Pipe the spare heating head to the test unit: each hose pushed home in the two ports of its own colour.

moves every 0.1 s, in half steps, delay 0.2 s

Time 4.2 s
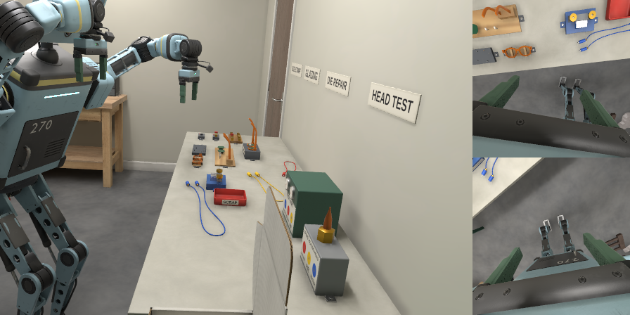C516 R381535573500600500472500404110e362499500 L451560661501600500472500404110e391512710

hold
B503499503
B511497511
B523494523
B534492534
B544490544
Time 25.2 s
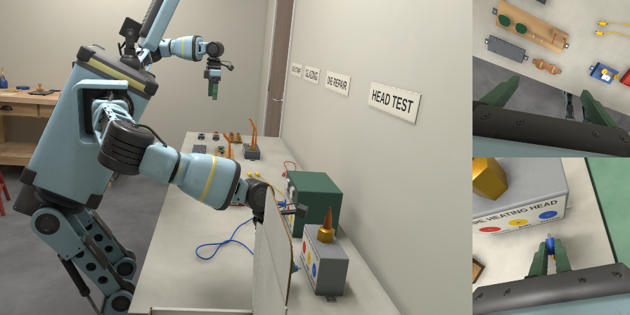C516 R545628460550587502504500400013e447554443 L474560701501600501524500403110e398512714

R530498496e528492513
R524498500
R518498500
R516502500
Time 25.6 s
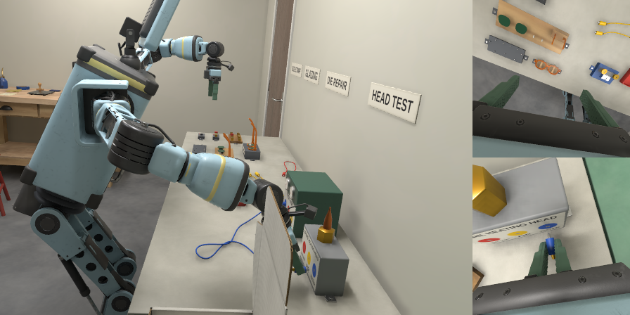C516 R551628459549587502504500400013e452554446 L474560701501600501524500403110e398512714

R520500501
R524498502
R528498501
R534498500
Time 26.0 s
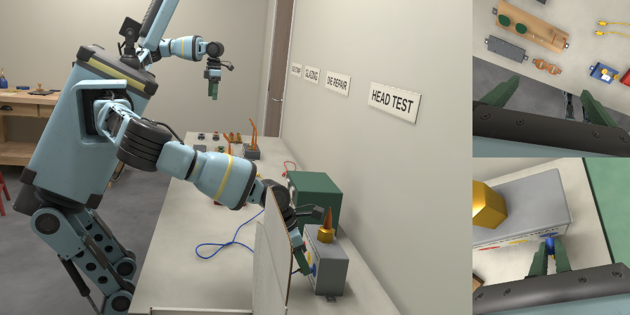C516 R554628459549587502504500400013e456553448 L474560701501600501524500403110e398512714

R536498502500500494500
hold
hold
R533498502
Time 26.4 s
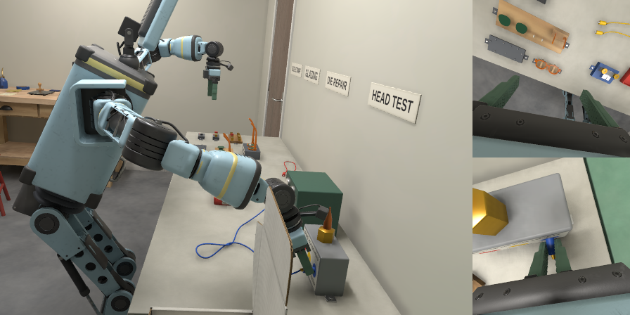C516 R555628459546589503505501400013e458554449 L473559701501600501524500403110e398512714

hold
R531498500
R521498500
R510498501
R500498500
R494498500
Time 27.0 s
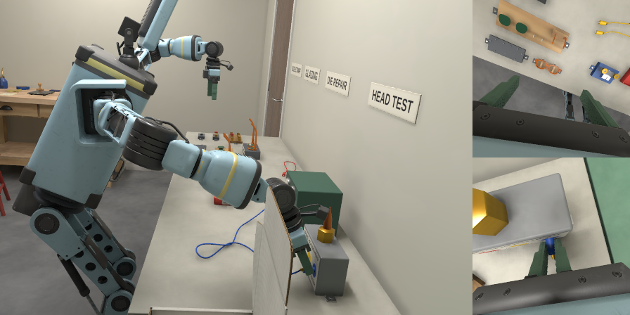C516 R555628459547588503505500400013e458554449 L473559701501600501524500403110e398512714

R493498502
hold
hold
R497500503500500500515
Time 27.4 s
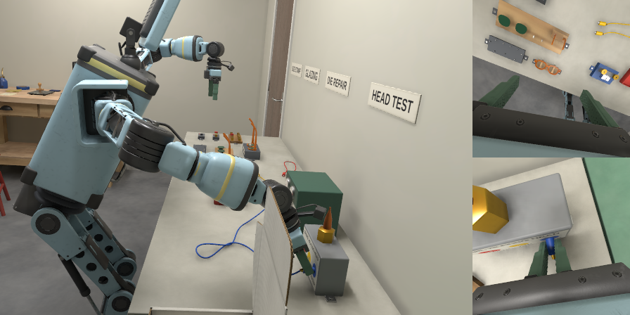C516 R555628459550587502504500400013e456554448 L474560701501600501524500403110e398512714

R497498503
R485478505
R470452511500500503500
R448430530500500506500
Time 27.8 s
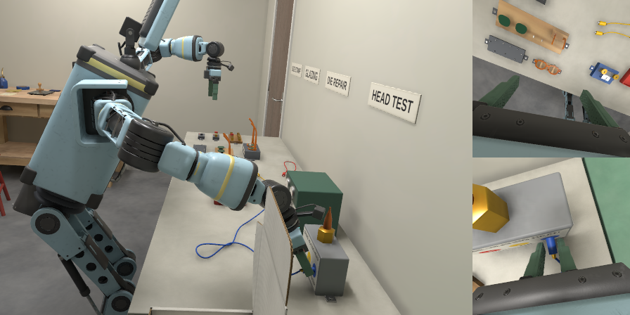C516 R555628459550586502504500400029e456554448 L474560701501600501524500403110e398512714

R434418549501500508500
R428416565499500510500
R428422575501500511500
R427426582500500513500
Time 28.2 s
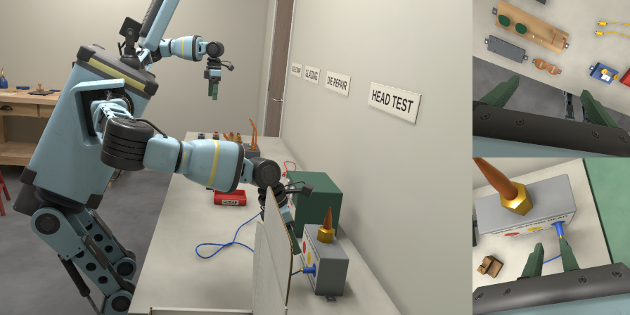C516 R545614465547588502504500400028e446552443 L474560701501600501524500403110e398512714

R427430588500500513500
R429434592501500514500
R429436595501500514500
R429438595500500516500
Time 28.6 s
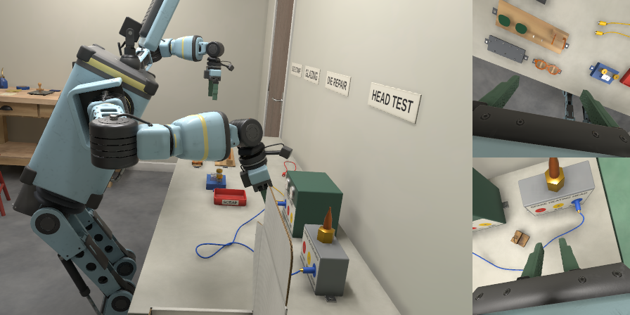C516 R529597483540592501504500400028e441551441 L474560701501600501524500403110e398512714

R428440596500498513500e543466521 Le500500500
R429444595500498513500
R434446589501500511500
R447464571501500508500
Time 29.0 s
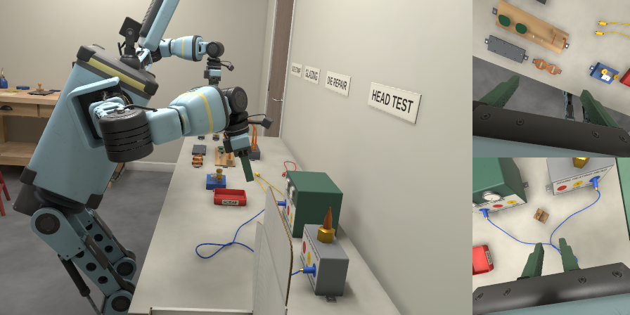C516 R514584503532595501504500400028e448547444 L474560701501600501524500403110e398512714

R464482548500500506500
R481494526
hold
hold
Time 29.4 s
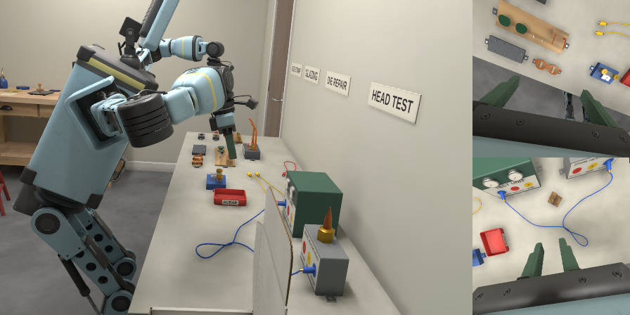C516 R502575518527596501504500400028e456540449 L474560701501600501524500403110e398512714

hold
B500500498
B501500492
B502500482
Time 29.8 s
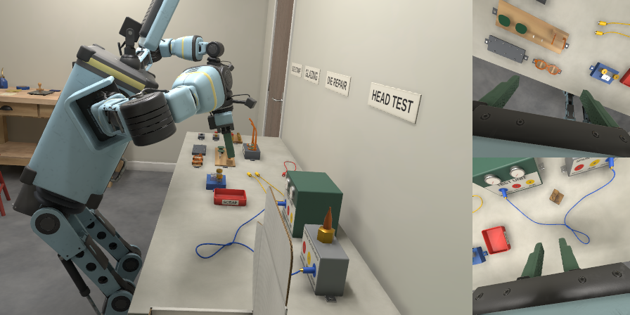C516 R501575519526597501504500400028e457539449 L474560701501600501524500403110e398512714

B503501473
B504501464
B506501456
B507501449
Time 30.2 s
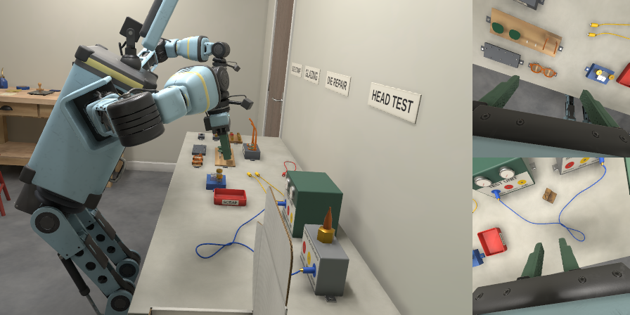C516 R498575512526597500498500400028e451540446 L483560696501600501518500402110e405512713

B508501442
B508501435
B509501429
B509501426
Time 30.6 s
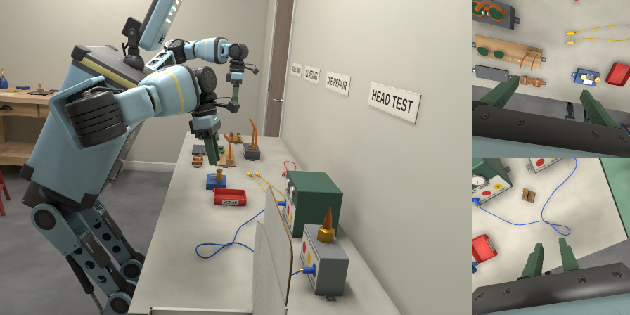C516 R489575495526597496482500402028e433540439 L504560679501600500501500400110e428512710

B509501423
B510501421
B510501420
B510501419
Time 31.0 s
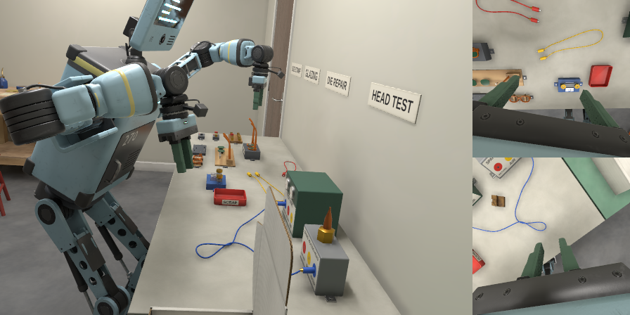C516 R471575475524597490460500408028e404540432 L528560650501600500478500402110e461512698

B510501419
B510501422
B510501425
B509501429
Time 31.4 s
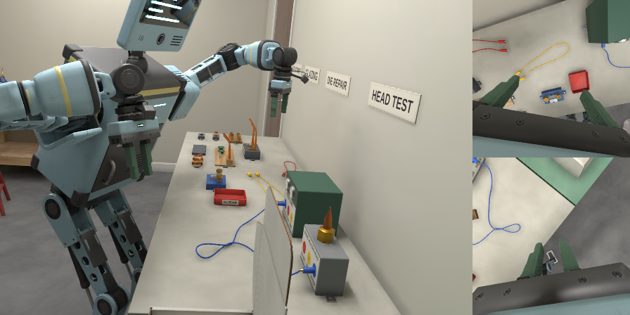C516 R448575458521597484439500421028e373540433 L545560614501600500455500411110e492512676

B508501435
B508501440
B507501447
B506500455
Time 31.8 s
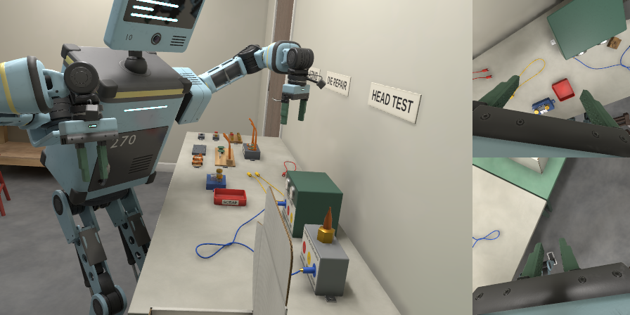C516 R425575448517597480423501436028e345540440 L553560581501600500437500422110e514512652

B504500463
B503501471
B502501480
B501500490
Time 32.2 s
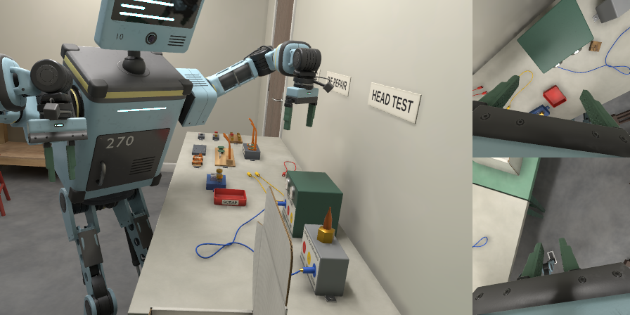C516 R410575444514597478416501446028e329540448 L554560559501600500428501431110e526512633

hold
hold
hold
hold
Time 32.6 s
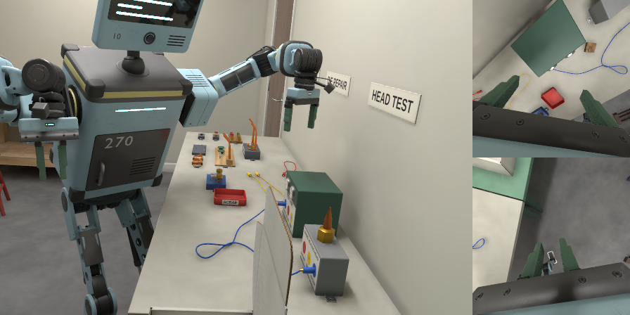C516 R407575444514597478414500449028e324540450 L554560555501600500426500433110e529512628

hold
hold
hold
L502514525498504499460
L503528555497508497460
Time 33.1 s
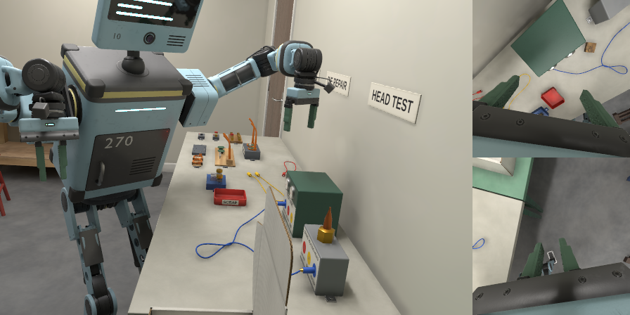C516 R407575444514597478414500448028e325540450 L554560555501600500426500433110e529512629

L505542589494512495460
L507552606492516493460
L505554605491520495460
L503550598491522495467
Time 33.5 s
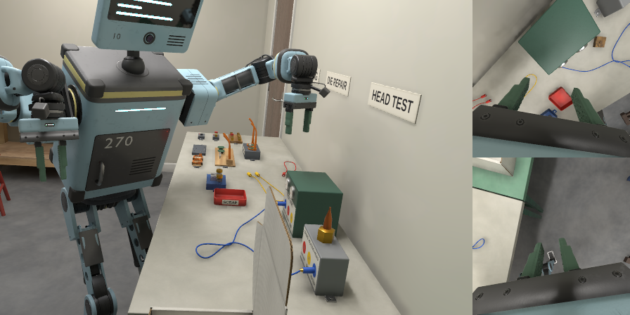C516 R407575444514597478414500448028e324540450 L555566569504600496422500438068e528520641

L504550593492522493500
L506552595492522493500e459654544
L506552600491524495500e440628546
L506556616488526495500e419604552
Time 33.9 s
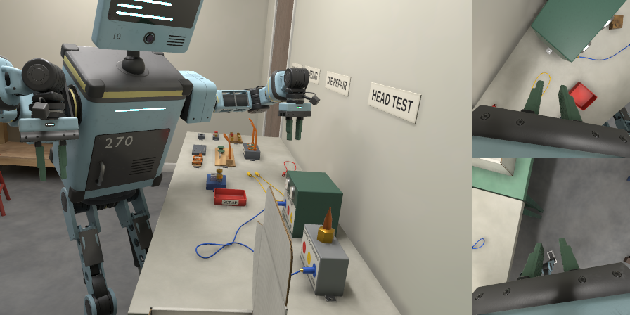C516 R407575444514597478414500448028e324540450 L557578590507599487413500452028e524554659

L505558620487528494500e406576554
L507560621487528494500e401542557
L507560621485530495500e404512557
L508560620484530497500e413490552
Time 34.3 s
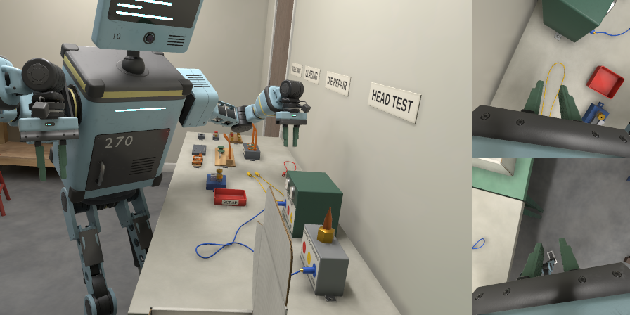C516 R407575444514597478414500448028e324539450 L558590614507597476405500470028e508577669

L506558619484530497500e431478541
L506558619487528497500e452484525
L508560617486528498500e475496510
L508564617486526498500
